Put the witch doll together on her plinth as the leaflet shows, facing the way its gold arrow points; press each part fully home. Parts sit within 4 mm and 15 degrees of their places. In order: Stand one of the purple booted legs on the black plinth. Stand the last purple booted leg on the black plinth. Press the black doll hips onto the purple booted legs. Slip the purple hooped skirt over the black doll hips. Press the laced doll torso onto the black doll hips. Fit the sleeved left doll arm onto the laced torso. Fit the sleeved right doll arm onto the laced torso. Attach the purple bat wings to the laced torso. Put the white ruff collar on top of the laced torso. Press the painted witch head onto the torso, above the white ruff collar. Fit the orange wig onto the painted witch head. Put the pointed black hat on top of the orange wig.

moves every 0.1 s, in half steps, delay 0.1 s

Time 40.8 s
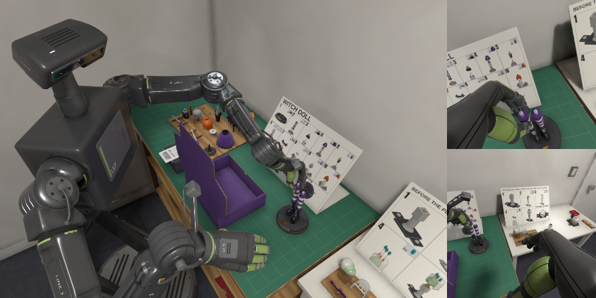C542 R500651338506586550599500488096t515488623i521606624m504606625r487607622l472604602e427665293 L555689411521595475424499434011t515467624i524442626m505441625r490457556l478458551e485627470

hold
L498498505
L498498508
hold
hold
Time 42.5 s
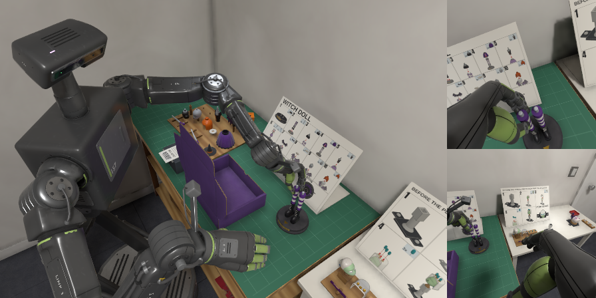C542 R500651338506586550599500488096t515488623i521606624m504606625r487607622l472604602e427665293 L555693412520595475424499435011t513467624i524442626m507440625r490457556l478458551e485629470

hold
hold
L498502501
L498508501
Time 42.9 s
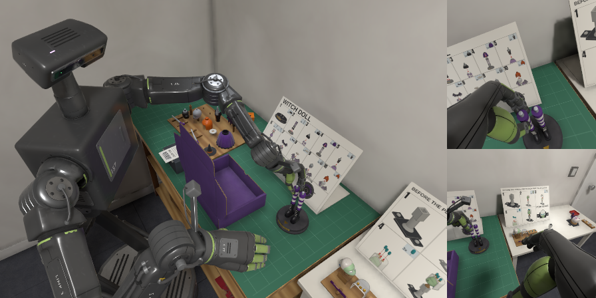C542 R500651338506586550599500488096t515488623i521606624m504606625r487607622l472604602e427665293 L555693412520595475424499435011t514467624i524442626m507440625r490457556l478458551e485629470

L498510501
L498508501
L497508502
L497512502
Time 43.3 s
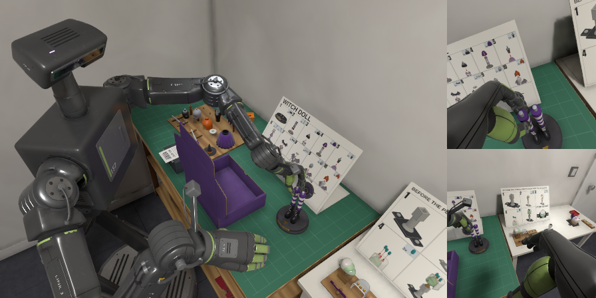C542 R500651338506586550599500488096t515488623i521606624m504606625r487607622l472604602e427665293 L556695412521595475424500435011t514467624i524442626m507440625r490457556l478458551e485630470

hold
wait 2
L497510499
L497512499
hold
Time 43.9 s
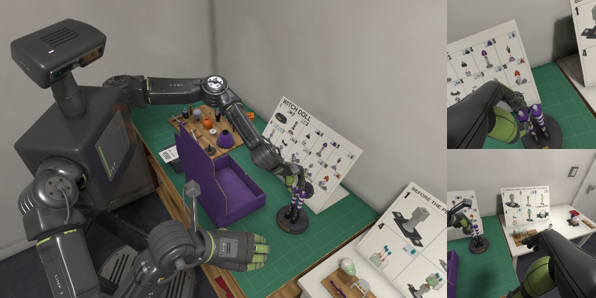C542 R500651338506587550599500488096t515488623i521606624m504606625r487607622l472604602e427665293 L556695412521595475424500435011t514467624i524443626m507440625r490457556l478458551e485631469

hold
L498506501
L497500502
L497496502498500501500t504483494m499507497
L497492502
hold
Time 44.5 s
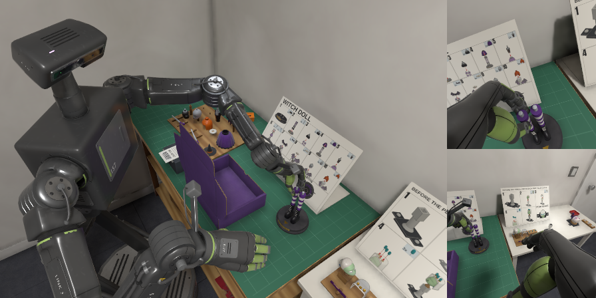C542 R501651338506586550599500488096t515488623i521606624m504606625r487607622l472604602e427665293 L556695412520595475424499435011t514467624i524443626m507440625r490457556l478458551e485631470

hold
L497494502t503487496i499508497m500505498
L497496502t501496499i500503499m500502499
Lt500501500i500499500m500499500
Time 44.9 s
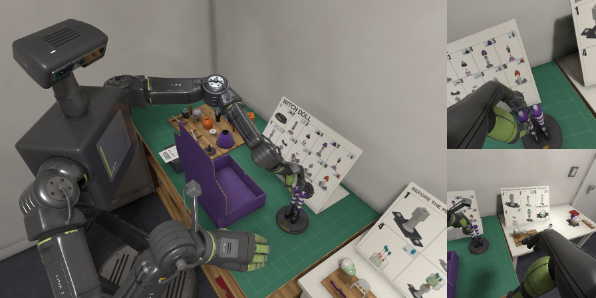C542 R501651338506586550599500488096t515488623i521606624m504606625r487607622l472604602e427665293 L555695412520595475424499435011t514467624i524442626m506440625r490457556l478458551e485630470

L497494502t500503500i499497500m500497500
L494474506t500505500i500495500m500495500
Re504500503 L491452512t501510500i500487499m500489500r500502504l501502503e499470514
L487446514t501507500i499487499m500492500r500501504l500501503
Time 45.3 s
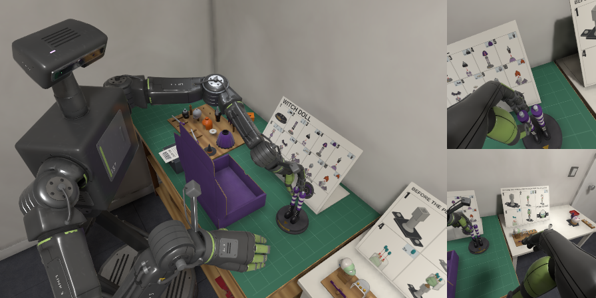C542 R501651338506586550599500488096t515488623i521606624m504606625r487607622l472604602e427665293 L555693412521595475424499435018t514470624i524438626m506436625r490457556l478458551e485629471

L489452513i499493499m500496500r500502507l500501504
L494470510i499500500r500500504
Li500503500r500500503
Lr500500502l500500502
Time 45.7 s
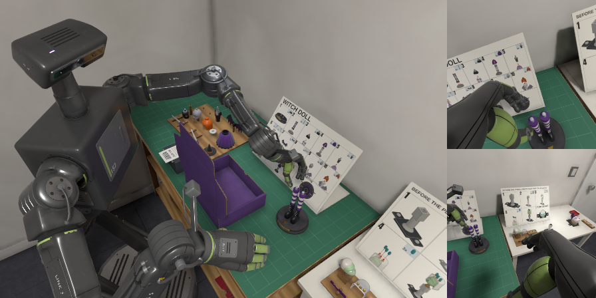C542 R500651338506587550599500488096t515488623i521606624m504606625r487607622l472604602e427665293 L553683414521594474424499435034t515477624i523428625m506429625r490459563l478460556e485623475

Lt500499500r500500502
Lr500500502
Ll501500501
Lr500501501
L497500504
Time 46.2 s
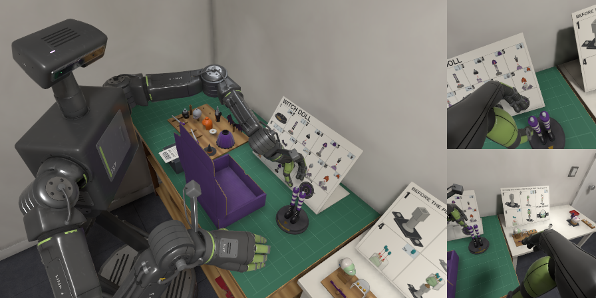C542 R500651338506586550599500488096t515488623i521606624m504606625r487607622l472604602e427665293 L553683414520595475424499435032t515477624i523430625m506429625r490459565l478460558e485623475

Ll500501501
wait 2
Lt500501500i500498501m500501500
Lt500509501i499489502m500509496
Lt500521502i496477502m499522479
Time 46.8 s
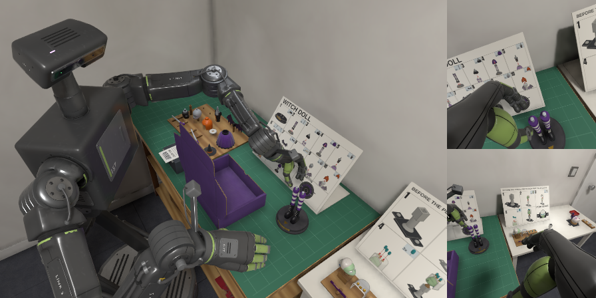C542 R500651338506586550599500488096t515488623i521606624m504606625r487607622l472604602e427665293 L553684414520595475424499435032t515477624i523429625m506429625r490460566l478461559e485624475

Lt500530499i493471498m500526459
Lt500526497i494477496m501516460l501500501
Li496488497m501505476
Lm500501491
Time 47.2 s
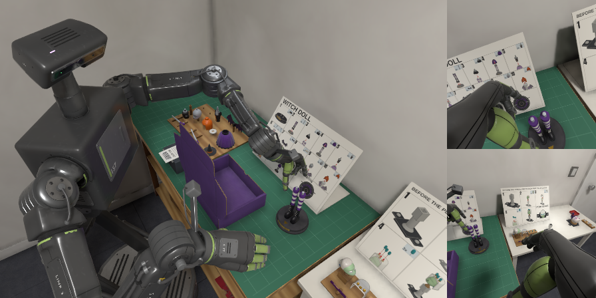C542 R500651338506586550599500488096t515488623i521606624m504606625r487607622l472604602e427665293 L553684414520595475424499435063t515506625i517399625m506457586r490460566l478461559e485624475

Lm500500495
hold
Lm500499498
hold
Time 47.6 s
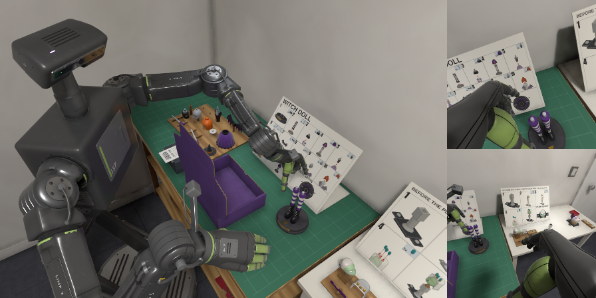C542 R500651338506586550599500488096t515488623i521606624m504606625r487607622l472604602e427665293 L553684414520595475424499435071t515512623i516395624m506457575r490460566l479461560e485624475

hold
L480500525502506499500t500485502i499516502
L460504552506514499500t500484502i499518502
L446506576508520498500t500486501i500514501e476488589
L438508585508524498500t500491500i500510500e466486599
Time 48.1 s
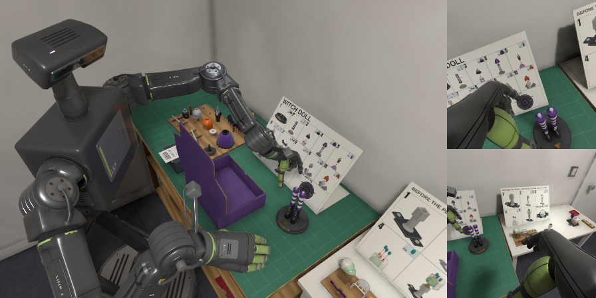C542 R501651338506586550599500488096t515488623i521606624m504606625r487607622l472604602e427665293 L549684419520595476421501439053t515500625i515408626m506457574r490460566l479461560e483623482

L435510589508526498500t500491500i500509500e456494602
L434512587509526500500t500500499i500500499e448498600
L436510586511526499500t501494499i501505499m500500499r500500499l500500499e441500595
L436510586511528499500t500498500i500502500m501500500r500500501l500501500e431502594
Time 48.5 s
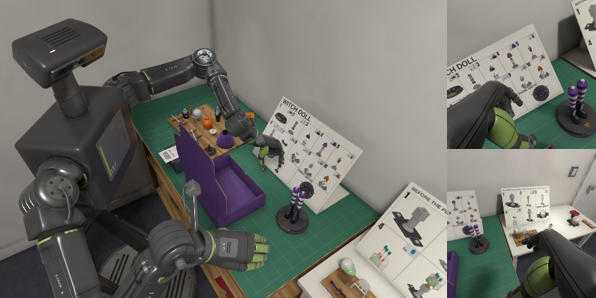C542 R500651339506586550599500488096t515488623i521606624m504606625r487607622l472604602e427665293 L535687439517596479411506455038t515490625i515418626m506457574r490460566l479461560e474621505

L436512586511528499500t500496500r500500501e422506590
L436510586510528497500t500496500i500504500r500499500e412510584
L434512587511528499500t501490499i501511499m500500497r500500497l500499498e399514582
L434510587511528499500t500498500i500503500m499500500r500500499l500499500e390516573
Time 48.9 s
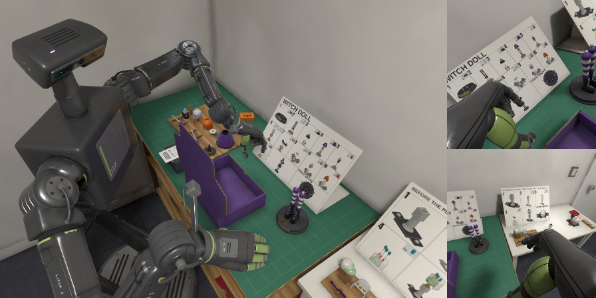C542 R500651338506587550599500488096t515488623i521606624m504606625r487607622l472604602e427665293 L521690458515597483404511476033t515487624i515421625m507457574r490460566l479461560e456622525

L434512587511528499500t500502500i500496500r500500501e377520567
L436510586511530499500e369528553
L436512586511530499500
L434510587510530497500
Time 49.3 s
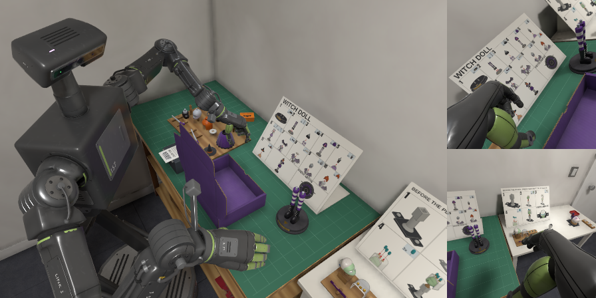C542 R500651339506587550599500489096t515488623i521606624m504606625r487607622l472604602e427665293 L507693477513598488401513499031t515485624i515422625m506457574r490460566l478461559e429627539

L434510587512530498500
L433512585512530498500
L438512581511530499500
L439510580512528498500
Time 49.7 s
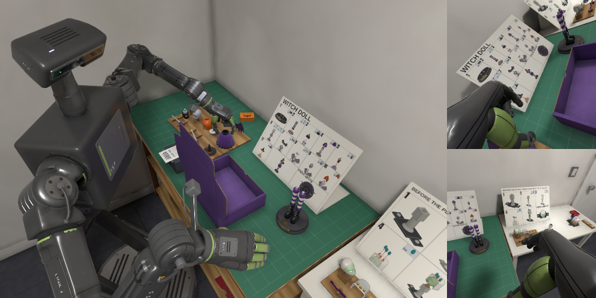C542 R500651339506587550599500488096t515488623i521606624m504606625r487607622l472604602e427665293 L493696496513599493403514522032t515486624i515421625m506457574r490460566l478460560e399633542

L443508578512528498500e426482486
L443508578511528499500e436494483
L440510577511528499500e438512480
L438510581511528499500e439526477
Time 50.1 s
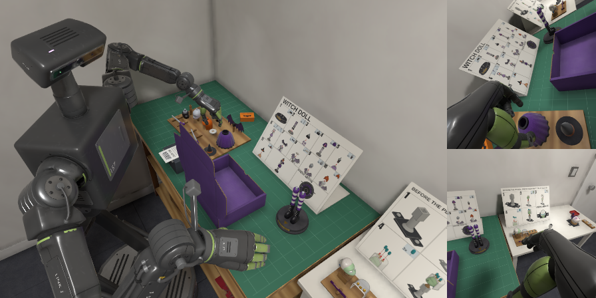C542 R500651339506587550599500488096t515488623i521606624m504606625r487607622l472604602e427665293 L480698514514599499410513542032t515486624i515421625m506457574r490460566l478460560e382630539

L436510582510530497500e450538475
L434510583510530497500
L434512583511530499500
L435512585511530499500
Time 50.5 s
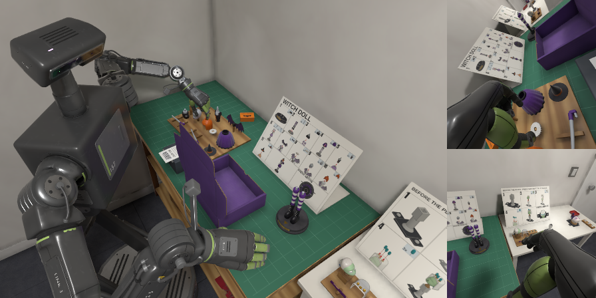C542 R500651339506587550599500488096t515488623i521606624m504606625r487607622l472604602e427665293 L466701532516599503421511561032t515486624i515421625m506457574r490460566l478460560e370637533

L438510585512528498500
L436510586512528498500
L435510585511528499500
L437510584511526499500
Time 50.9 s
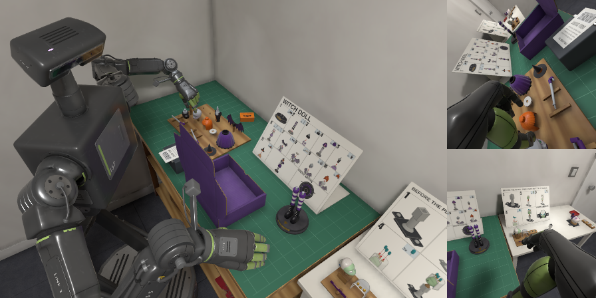C542 R500651339506587550599500488096t515488623i521606624m504606625r487607622l472604602e427665293 L452704552520598507437507577032t515486624i515421625m506457574r490460566l478460560e368641532

L440518582512524500500
L450528574509522500500
L467538555507516501500
L489546529
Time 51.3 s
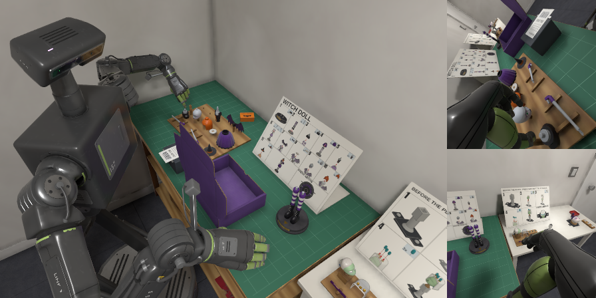C542 R500651339506587550599500488096t515488623i521606624m504606625r487607622l472604602e427665293 L438708569523597509452503588032t515486624i515421625m506457574r490460566l478460560e373643534

L502538508
L503518501
hold
hold
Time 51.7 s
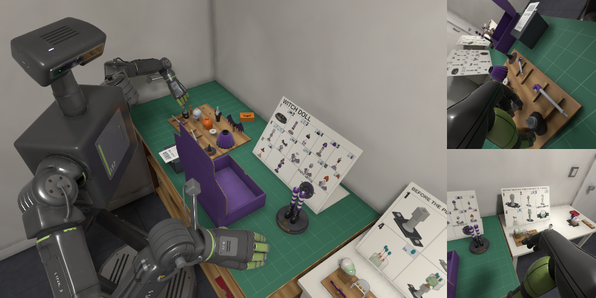C542 R500651339506587550599500488096t515488623i521606624m504606625r487607622l472604602e427665293 L437716574523597510454501589032t515486624i515421625m506457574r490460566l478460560e378646535

hold
hold
hold
L502498495
L503498494
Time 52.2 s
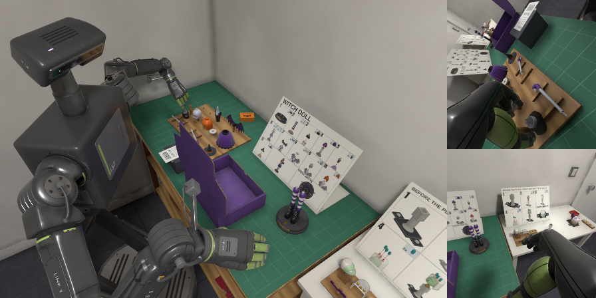C542 R500651339506587550599500488096t515488623i521606624m504606625r487607622l472604602e427665293 L437716574523597511454501589032t515486624i515421625m506457574r490460566l478460560e378646535

hold
hold
L505512502502502499500
L512526505
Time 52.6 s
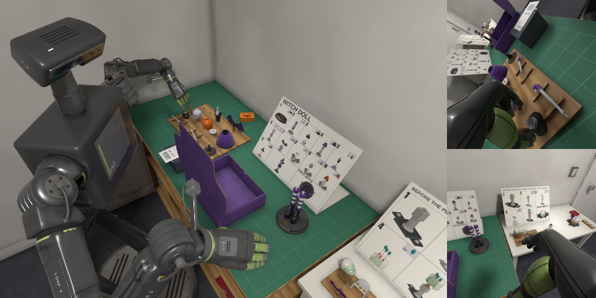C542 R500651339506587550599500488096t515488623i521606624m504606625r487607622l472604602e427665293 L438716573522597511454501589032t515486624i515421625m506457574r490460566l478460560e378646535

L514530504503500501500
L511530503503500501500
L508528502
L505522502
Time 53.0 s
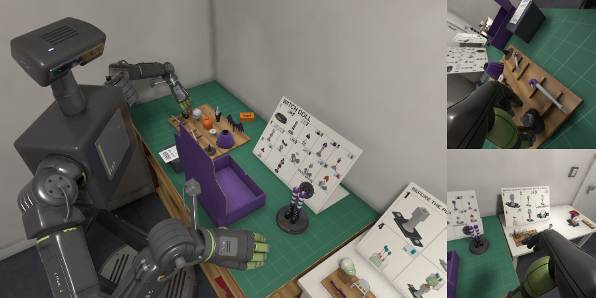C542 R500651339506587550599500488096t515488623i521606624m504606625r487607622l472604602e427665293 L440723574523597512455500589032t515486624i515421625m506457574r490460566l478460560e383649536

L503512501
hold
hold
Lt500494500i500505500
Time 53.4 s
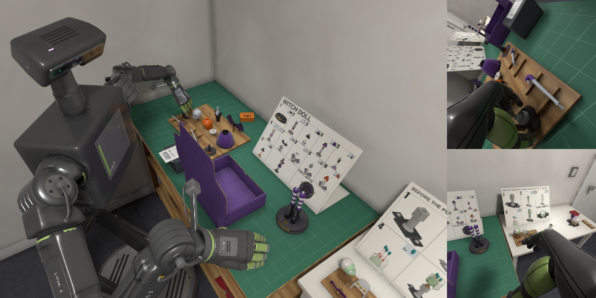C542 R500651339506587550599500488096t515488623i521606624m504606625r487607622l472604602e427665293 L441727575523597512455499589032t515486624i515421625m506457574r490460566l478460560e385651536

hold
Li500505500
Lt500496500i500504500
Lt500496500i500504500
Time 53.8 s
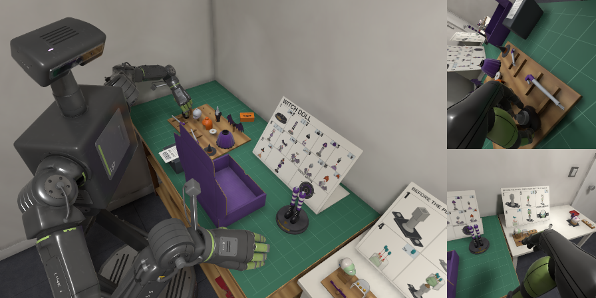C542 R500651339506587550599500488096t515488623i521606624m504606625r487607622l472604602e427665293 L441727575523597512455499589024t515480624i515426625m506457574r490460566l478460560e385651536

Li500504500
Lt500501500i500501500
Lt500495499i500505499m500500499r500500499l501500499
Lt501490498i501509498m500500497r500500497l501500497
Lt500492499i500506499
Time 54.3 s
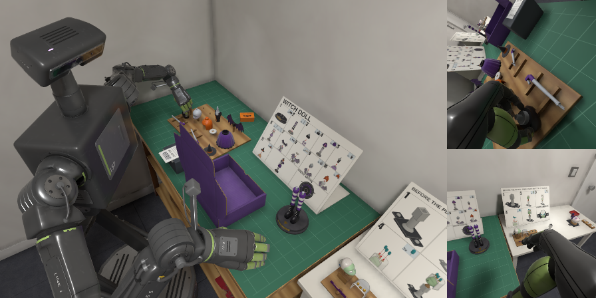C542 R500651339506587550599500488096t515488623i521606624m504606625r487607622l472604602e427665293 L441727575523597512455499589020t515478624i515429625m506457573r490460566l479460559e385651536

Lt500492499i500507499m500500497r500500497l501500497
Lm500500497r500500497
L499494498i501509499m500500497l500500498
L499482498t500491498m500500497r500500497l500500498
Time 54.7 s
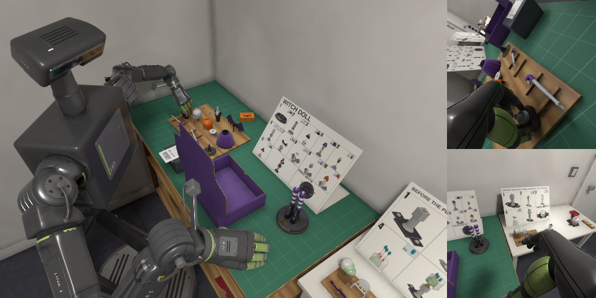C542 R500651339506587550599500488096t515488623i521606624m504606625r487607622l472604602e427665293 L441727575523597512455499589019t515477624i515429625m506457569r490460562l479460556e385651536

L499468498i501510498m500500497l500500498
L498460497m500500497r500499497l500499498
L498460497t501490498i501511497m500500497l500499498
L499474498r500499498l500499498
